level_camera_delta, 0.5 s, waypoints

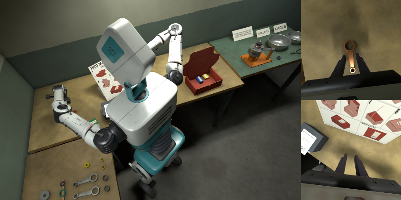R -176 944 851, -10 99 10, 68 0 74, 30. L -712 1078 715, -20 98 -6, -31 0 95, 41. Base. Camera 1895, -6 80 60, 100 7 0

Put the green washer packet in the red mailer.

L500500500500500500490
